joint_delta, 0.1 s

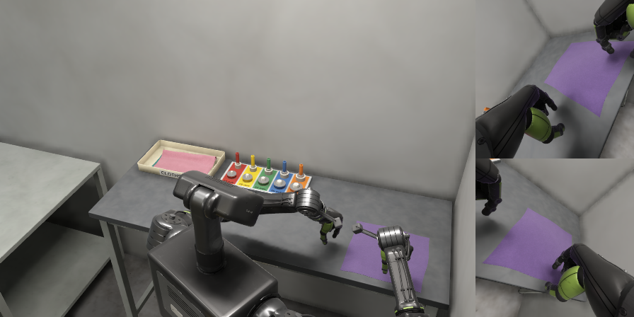R joints 60 36 -51 98 47 -83 34, 563 -160 73, -5 -1 -100, 97 22 -5, 17, tips 15 25 124, 15 69 125, 7 43 74, -10 40 66, -21 39 59. L joints 64 20 -61 100 36 -94 59, 531 38 73, -4 -1 -100, -100 5 4, 17, tips 15 -24 124, 15 -69 125, 7 -44 74, -10 -40 66, -21 -39 59. Torso joints 391. Base. Camera -400 -605 1172, 53 62 -57, 74 -67 -5

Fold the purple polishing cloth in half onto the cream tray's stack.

R509500503427535528417501t500500500i500500500m500500499r500500500l500500500 L506447490444490484522501t500500500i500500500m500500500r500500500l501500499 B500500500
